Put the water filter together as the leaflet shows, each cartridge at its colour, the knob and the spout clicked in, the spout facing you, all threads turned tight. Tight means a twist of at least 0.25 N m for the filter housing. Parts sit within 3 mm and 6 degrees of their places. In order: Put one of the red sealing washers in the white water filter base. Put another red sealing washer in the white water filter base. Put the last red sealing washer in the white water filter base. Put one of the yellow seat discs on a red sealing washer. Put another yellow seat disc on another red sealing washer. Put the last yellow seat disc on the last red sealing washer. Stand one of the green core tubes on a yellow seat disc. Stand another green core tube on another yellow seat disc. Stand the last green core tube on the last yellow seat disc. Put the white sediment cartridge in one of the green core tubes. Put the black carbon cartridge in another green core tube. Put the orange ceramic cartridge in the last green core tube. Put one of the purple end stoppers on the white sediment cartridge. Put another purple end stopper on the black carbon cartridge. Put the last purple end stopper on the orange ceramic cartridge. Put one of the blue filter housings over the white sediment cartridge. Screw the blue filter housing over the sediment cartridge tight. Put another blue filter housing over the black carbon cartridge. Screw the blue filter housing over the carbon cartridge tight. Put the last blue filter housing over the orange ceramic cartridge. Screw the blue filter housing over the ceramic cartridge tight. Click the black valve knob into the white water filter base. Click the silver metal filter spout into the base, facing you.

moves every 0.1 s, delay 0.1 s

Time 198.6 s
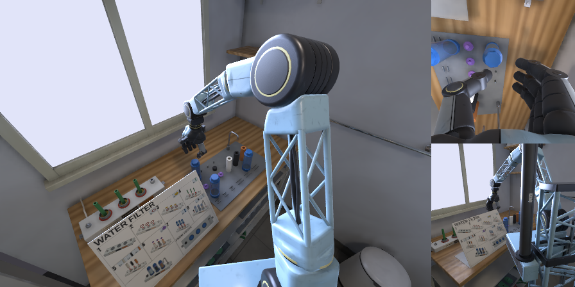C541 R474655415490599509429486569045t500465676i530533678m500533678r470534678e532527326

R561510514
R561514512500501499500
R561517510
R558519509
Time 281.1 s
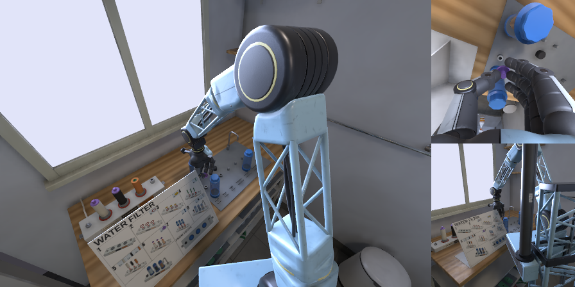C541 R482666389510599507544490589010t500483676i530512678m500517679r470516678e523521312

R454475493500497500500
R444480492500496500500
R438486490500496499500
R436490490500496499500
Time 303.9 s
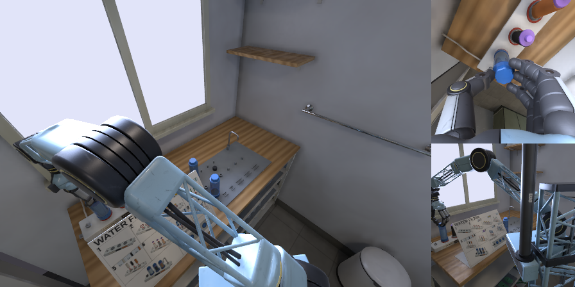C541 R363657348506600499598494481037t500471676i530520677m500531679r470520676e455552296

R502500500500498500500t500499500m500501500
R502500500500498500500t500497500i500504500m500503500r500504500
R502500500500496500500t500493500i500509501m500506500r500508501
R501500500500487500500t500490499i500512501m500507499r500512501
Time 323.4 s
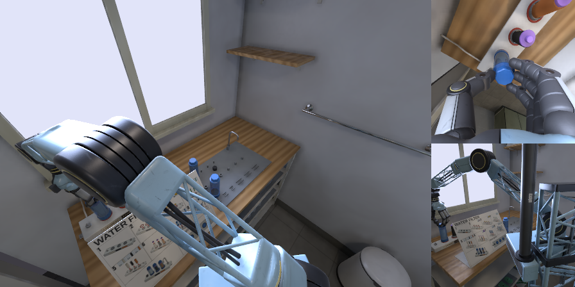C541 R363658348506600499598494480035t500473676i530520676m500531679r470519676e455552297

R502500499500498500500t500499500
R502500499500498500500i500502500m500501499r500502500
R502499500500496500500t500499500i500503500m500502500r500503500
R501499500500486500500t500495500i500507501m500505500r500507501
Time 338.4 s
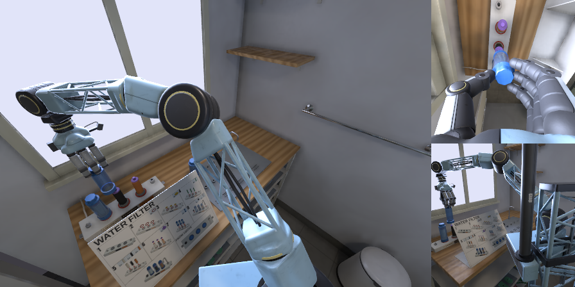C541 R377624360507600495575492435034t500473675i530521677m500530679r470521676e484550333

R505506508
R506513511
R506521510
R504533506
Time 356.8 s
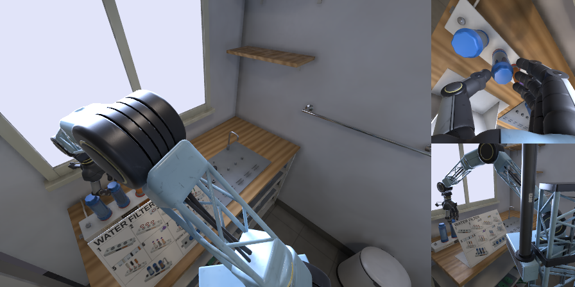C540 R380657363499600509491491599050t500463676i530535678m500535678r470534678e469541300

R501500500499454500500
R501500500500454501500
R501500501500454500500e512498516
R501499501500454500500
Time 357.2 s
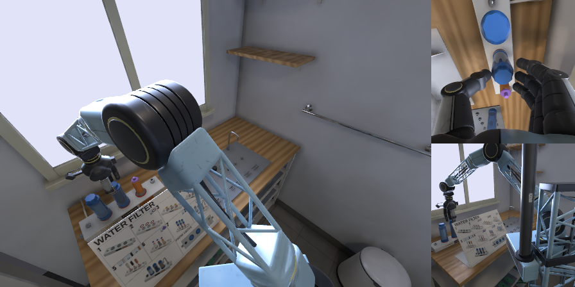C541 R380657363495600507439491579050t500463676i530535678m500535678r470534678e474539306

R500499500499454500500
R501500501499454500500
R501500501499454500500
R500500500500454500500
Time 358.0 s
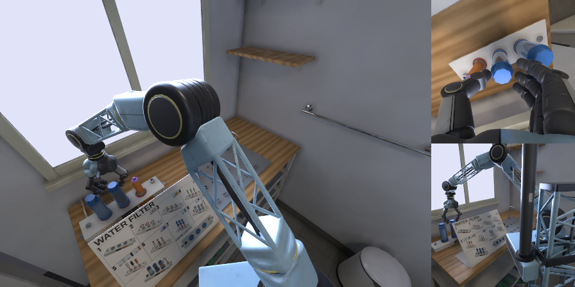C541 R380658363493600496412492453050t500463676i530535678m500535678r470534678e483544325

R500499500500452500500
R500500500499451500500
R500500501499451500500
R500500501500451500500
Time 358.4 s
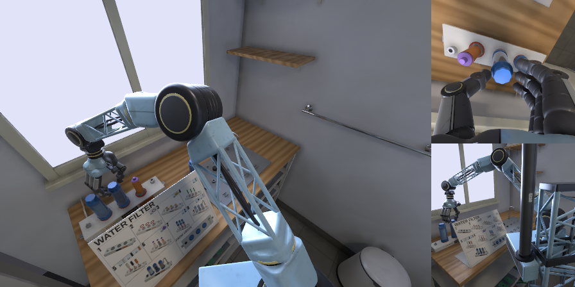C541 R380657363497600493454492412050t500463676i530535678m500535678r470534678e484548331

R499500500500450500500
R500501500500450500500
R500500500500451500500
R500500499500451500500
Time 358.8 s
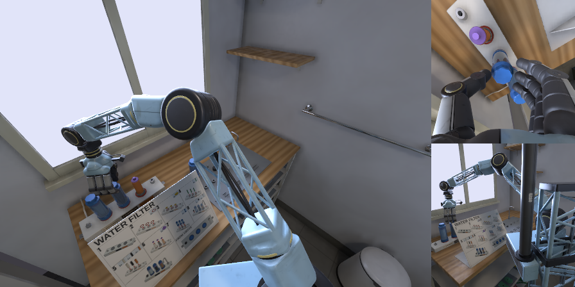C541 R380657363502600492522492403050t500463676i530535678m500535678r470534678e484554337

R500500499500455500500
R499500500500463500500
R500499500500476500500
R500500500500489500500
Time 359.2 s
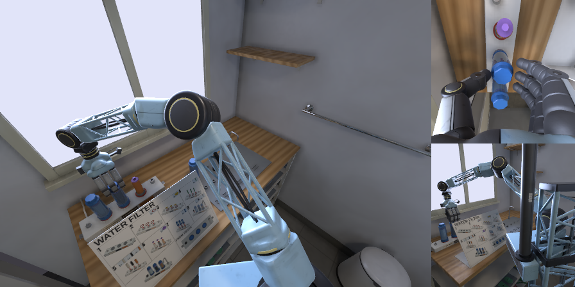C541 R380657363507600495575492434050t500463676i530535678m500535678r470534678e484558341

hold
hold
Rm500499500r500499500
R500500500500501500500t500504500i500496500m500496500r500496500
Rt500507500i500493500m500492500r500493500
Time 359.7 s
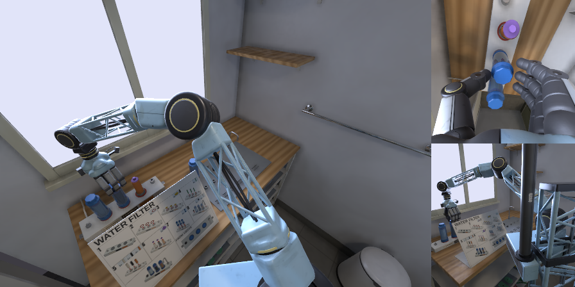C541 R380657363507600496581492442049t500463676i530535678m500535678r470534678e483559342

R500500500500502500500t500510500i500490500m500494500r500495500
R500499501500502500500t500505500i500495500m500494500r500495500
R499499501500502500500t500505500i500495500m500499500r500495500
R499500501500504500500t500502499i500500499m500497499r500499500
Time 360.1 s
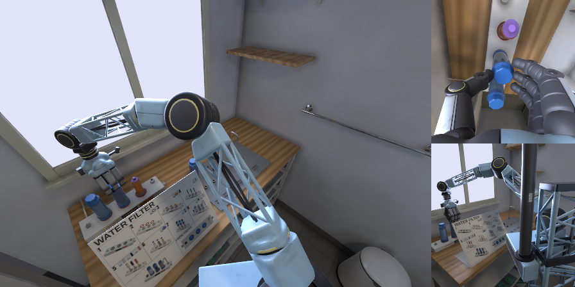C541 R380657363507600496579492440037t500470676i530526678m500530679r470528678e483559342

R500500501500513500500t500506498i500498499m500494498r500498499
R501500501500524500500t500509497i500497499m500491498r500497499
R501500501500536500500t500510497
R501500500500545500500t500510497i500496499m500490497r500496499
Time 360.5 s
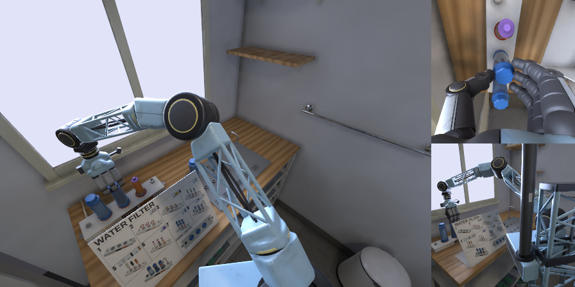C541 R380658364506600494568492427035t500472675i530525677m500530679r470525677e483558341

R502499500500549500500m500489497
R502499500500550500500m500488497r500497499
R502499500500550500500i500498500
R502499499501550500500
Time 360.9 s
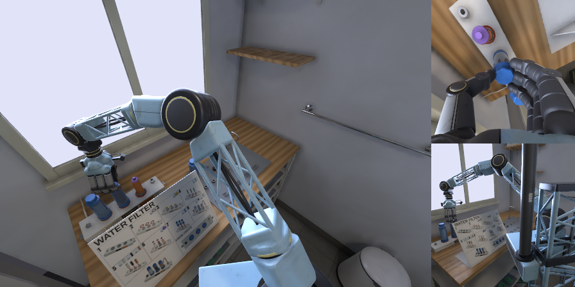C541 R380658364501600491509491401034t500473675i530521676m500530678r470522677e483553337

R501499499501550500500
R501499498500549500500
R501499499500548500500
R501500498500548500500
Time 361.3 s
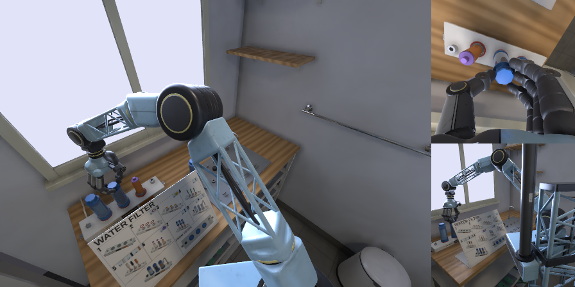C541 R381658364495600493436492424034t500473675i530520676m500530678r470521676e484546328

R500499498501547500500
R500500498501546500500
R500499498500546500500
R500499498500546500500
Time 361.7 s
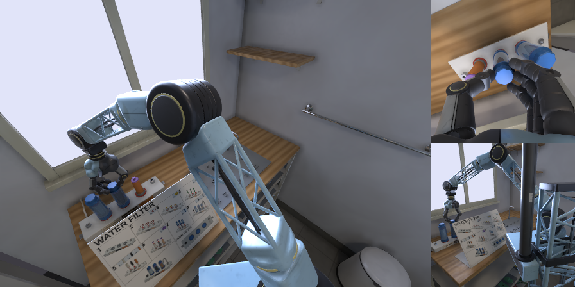C541 R381658363492600498402492480034t500473675i530520676m500530678r470521676e482541319

R499500499500546500500
R499499498501546500500
R499500498501546500500e487496474
R499500499501546500500
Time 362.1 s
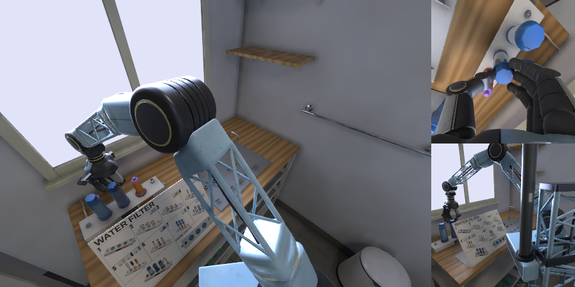C541 R381658363492600502407492536034t500473675i530520676m500530678r470521676e479540313

R499499499500546500500
R499500499500546500500
R499500499500546500500
R498499499500546499500
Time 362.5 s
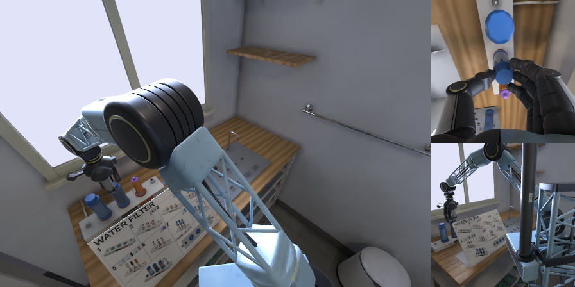C541 R380658362495600507448491585034t500473675i530520676m500530678r470521676e473539304

R498500500500546499500
R498500500501547500500
R499499500501548500500
R499500501500548500500
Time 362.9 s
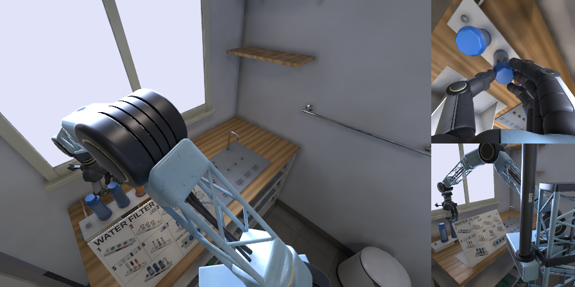C541 R380658362501600509519491598034t500473675i530520676m500530679r470521676e465542296

R499500501500548500500
R499499501500548500500
R499500501500549500500
R500500501500549500500
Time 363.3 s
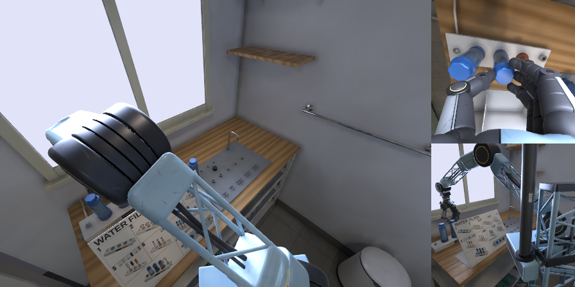C541 R379658363506600506576492564034t500473675i530520676m500530679r470521676e459547292

R500499501501549500500
R500500502500550500500
R501500501500546500500
R501499501500538500500t500509498m500487497
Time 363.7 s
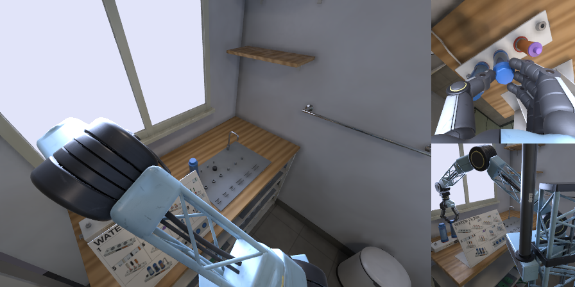C541 R379658363508600501599492508034t500473675i530520676m500531679r470521676e455550290

R501499500500526500500
Re495504496
R500500500500503500500
R500500499
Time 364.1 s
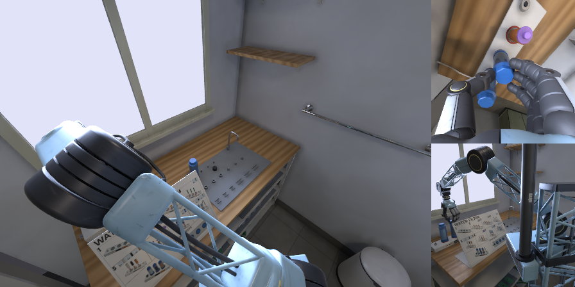C541 R379658364508600498595492470034t500473676i530520676m500530679r470521676e452553288

hold
Rt500505499m500493498
R501500499500499500500t500500499m500499500
R501500499500498500500t500499500i500501500m500501500r500501500
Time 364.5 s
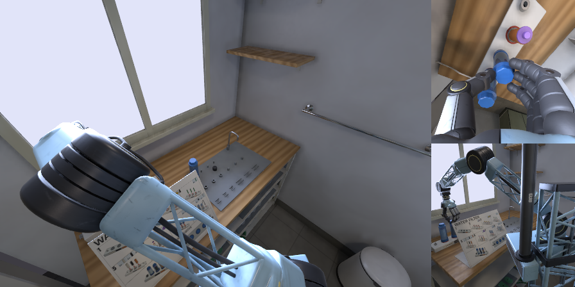C541 R379658364508600498595492469034t500473676i530520676m500531679r470521676e452553288

R502500499
R502500499500498500500t500499500i500502500m500501500r500502500
R502500500500498500500i500502500m500502500r500502500
R501500500500492500500t500495499i500506500m500505499r500506500
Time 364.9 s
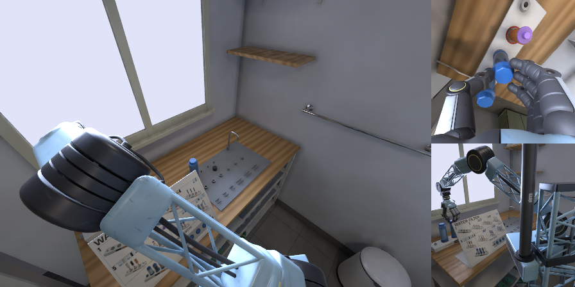C541 R380658363508600498596492472039t500470676i530521676m500532679r470522676e453552288

R501500500500481500500t500491499i500512501m500507499r500511501
R501499499500468500500t500490499m500504499r500511501
R501499499500458500500t500495500i500509501m500501500r500508501
R501499499500452500500m500498500r500504501
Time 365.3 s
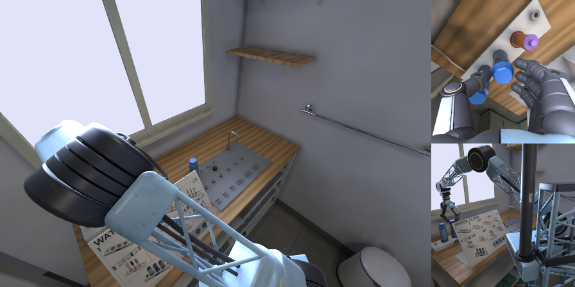C541 R380658363508600502599492512052t500462675i530532677m500537678r470533677e455550289

R501500500500450499500t500501501
R500499500500450500500
R500500500500450500500
R501500499500451500500
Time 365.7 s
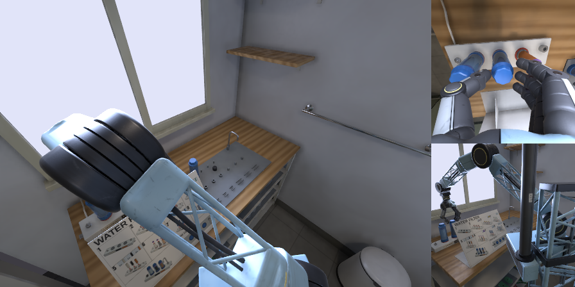C541 R380658363505600507567491573050t500462676i530534678m500536678r470535678e460546293

R501499500500452500500
R501499499499453500500
R501499500499453500500
R501500500500453500500
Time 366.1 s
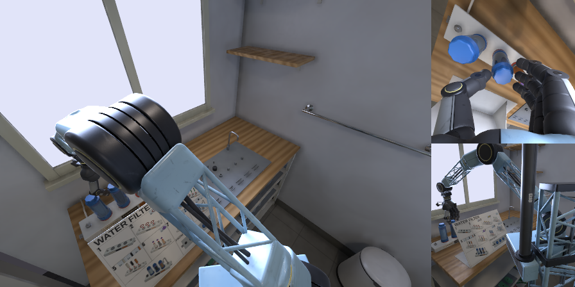C541 R380658363501600509515491599050t500463676i530534678m500536678r470535678e465543296

R501500500500454500500
R501499500500454500500
R501500501499454500500
R501500500499453500500
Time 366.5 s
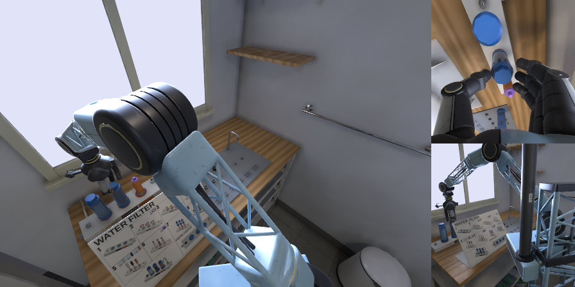C541 R380658363496600508451491587050t500463676i530534678m500536678r470535678e471540302

R501500501499456500500
R501499500500463500500
R501499500500473501500
R500500500
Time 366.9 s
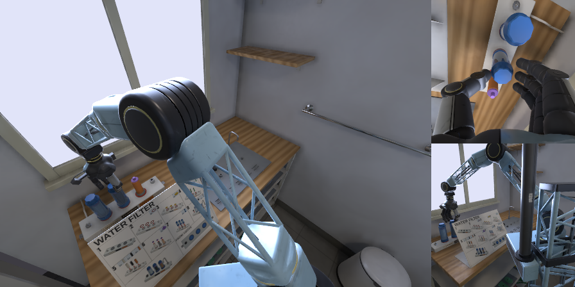C541 R380658363493600504412492546050t500463676i530534678m500536678r470535678e476540310

R501500501499496500500
hold
hold
R501500500500501500500t500503500i500498501m500497500r500497500
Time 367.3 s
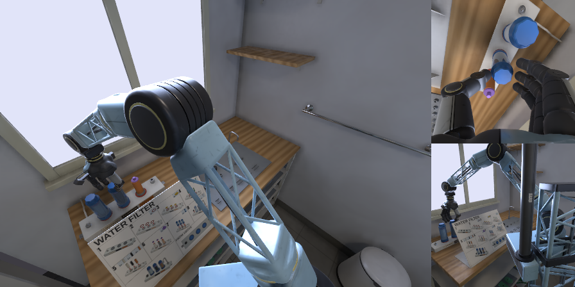C541 R380658363492600503408492539050t500463676i530534678m500536678r470535678e478540312

R501500499500502500500t500507500i500494501m500493500r500494500
R501500499500502500500t500510500i500491500m500490500r500491500
R502499499500502500500t500512500i500489500m500489500r500489500
Rt500502500i500498500m500499500r500499500
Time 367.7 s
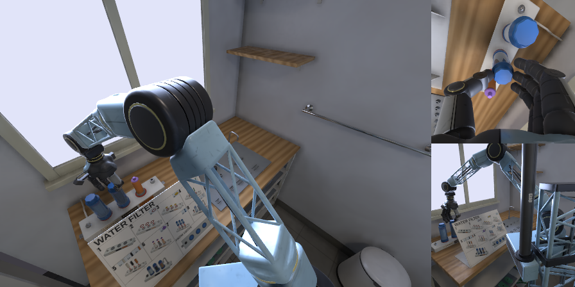C541 R380658363492600503409492541037t500469676i530528678m500529678r470528678e478540312

R502500499500504500500t500509497i500497499m500495498r500498499
R501500499500513500500t500517493i500494497m500489496r500495497
R501500498500523500500t500521491i500491496m500485495r500491497
R500500498501534500500
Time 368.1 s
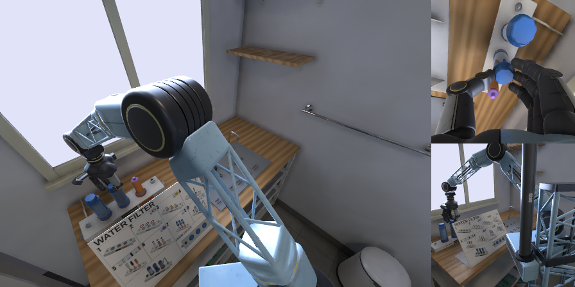C541 R381658362493600504415492552034t500474675i530522676m500531678r470523676e477539310

R499499498501542500500t500520493i500493499m500481495r500493499
R498499499500546500500m500480495
R498499499500547500500m500479495
R497499500500547500500t500519493i500497499m500477494r500497499
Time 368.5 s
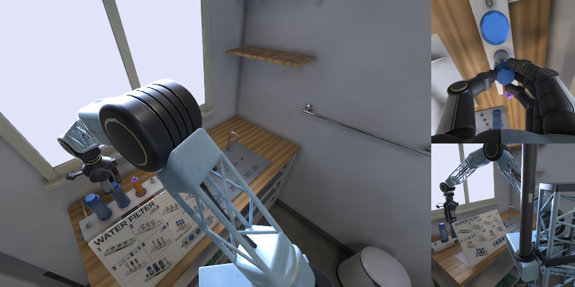C541 R381658362495600508458491590033t500476675i530515675m500532678r470515675e473539303

R497499500500547499500
R497499501500547499500
R498499501500543500500
R498499501500537500500
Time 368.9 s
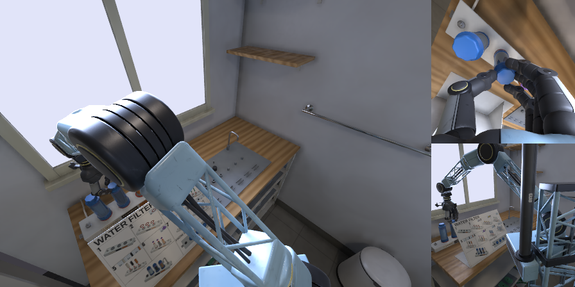C541 R380658362502600509529491595033t500476675i530512674m500532679r470513674e465543296

R499499501500532500500e487508490
R499499501500530500500i500499500m500475493
R499499501500529500500
R500499502500529500500
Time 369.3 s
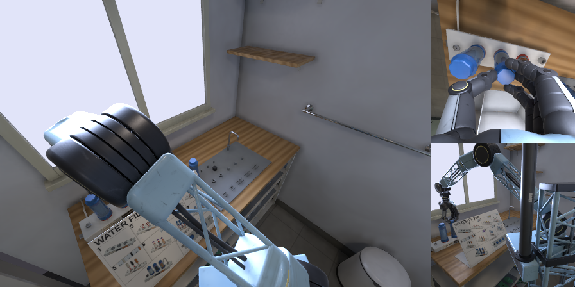C540 R379658362505600507563491577033t500477675i530512674m500533679r470513674e461545293

R500499501500523500500
hold
R502500500500504500500t500518493m500473492r500498500
hold
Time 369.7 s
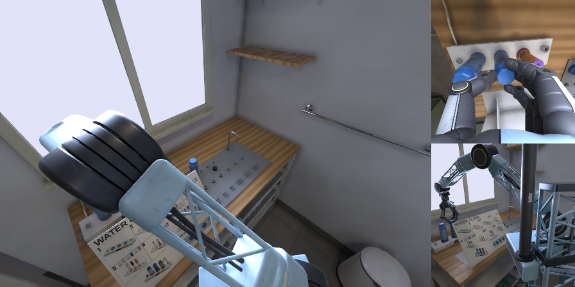C541 R379658363507600506580491560032t500477675i530512674m500533679r470513674e458547291

Rm500474493
Rt500508497m500487497r500499499
R502499499t500499500m500501500r500501500
Ri500501500
R502499499m500501500r500502500
R501498499t500500499i500502500r500502500
Rt500499500i500503500m500501500r500503500
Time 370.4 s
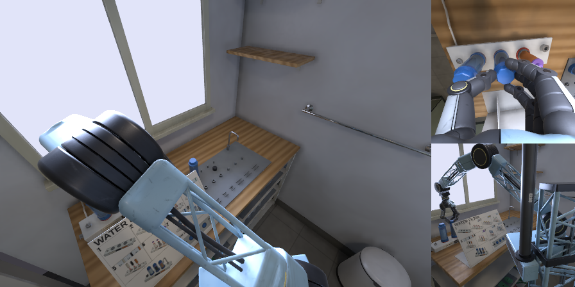C541 R379658363507600506580491559036t500475675i530512674m500535680r470514674e458547291

R501495500t500495500i500507501m500505499r500507501
R502492501t500489501i500516503m500508499r500515503
R508487504500497500500t500487501i500519504m500508499r500518503
R516485509499492501500t500490501i500516503m500504500r500515503
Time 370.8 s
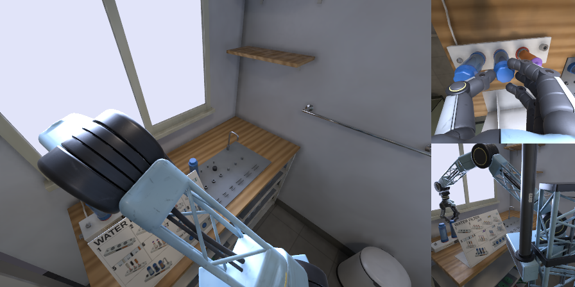C541 R379656363507600506580491559044t500471675i530519675m500538679r470520675e459546291

R530485516499487501500i500510501m500500499r500509501
R543489523499482500500t500498500m500497499r500505500
R553493528499477500500i500503500r500503500
R558497531499474500500m500497500
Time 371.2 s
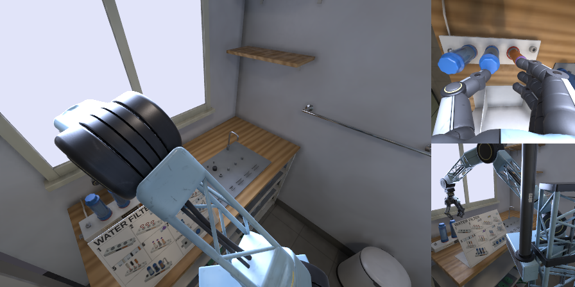C541 R393650370505600506566492574056t500462676i530535678m500541678r470535678e471537295

R562499533499473500500m500497500
R562499533499472500500m500497500
R562499533499473500500
R562500533499473500500
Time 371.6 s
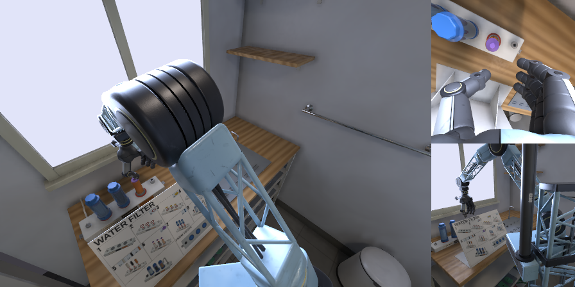C541 R414650381502600506538493592053t500462676i530536678m500538678r470536678e483531300

R562502533499473500500
R562503534499472500500
R561505533499473500500
R560506532499473500500e526497517
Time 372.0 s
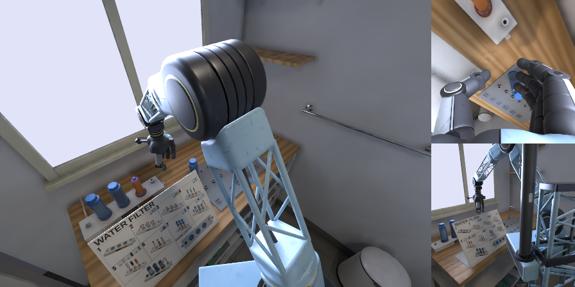C541 R443651395499600505495494600052t500462676i530536678m500537678r470536678e501526309

R554509529500476499500
R545510524500479499500
R532510517500485499500
R520508511500491500500
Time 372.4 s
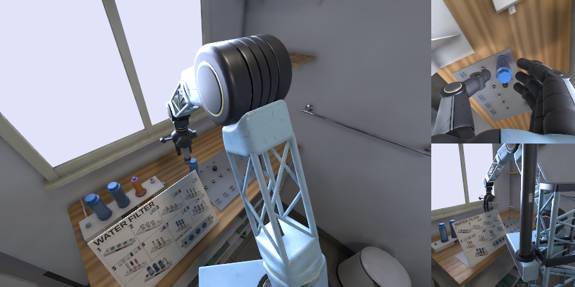C541 R461654405498600505466495594052t500462676i530536678m500537678r470536678e507526314

R510506505500496500500
hold
hold
hold
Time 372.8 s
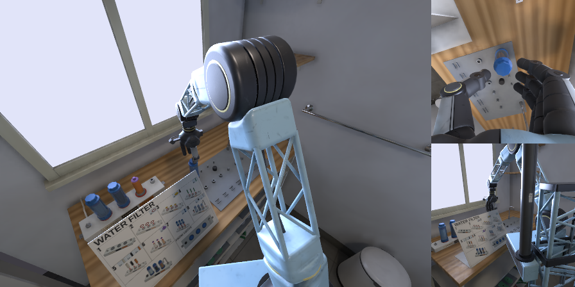C541 R467657408498600504458495591052t500462676i530536678m500537678r470536678e510526316

R499505501
R499512502
R499520502
R500522501
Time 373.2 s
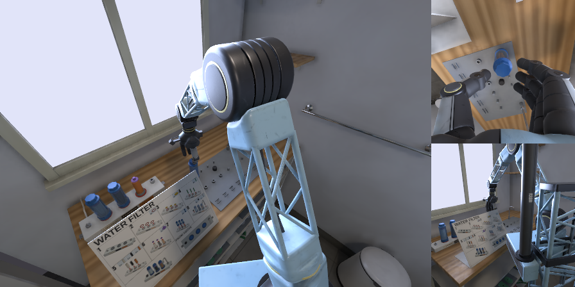C541 R467659408498600504458495591052t500462676i530536678m500537678r470536678e509527318

R501517500
R500510500
R500504500
hold
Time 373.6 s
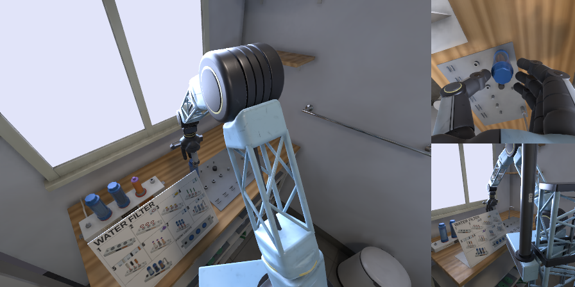C541 R467666408498600504458495591052t500462676i530536678m500537678r470536678e507529321

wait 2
Rt500502500i500499500m500499500r500499500
Rt500505500i500496500m500495500r500495500
Rt500509500i500492500m500492500r500492500
Rt500511500i500489500m500489500r500489500
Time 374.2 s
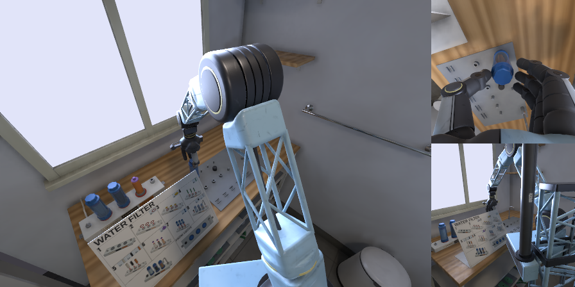C541 R467666409498600504458495591048t500464676i530534678m500535678r470534678e507529321

Rt500512500i500489500m500489500r500489500
Rt500501499i500501500m500501500r500501500
Rt500504498i500502500m500499499r500502500
Rt500507497i500501499m500495498r500501499
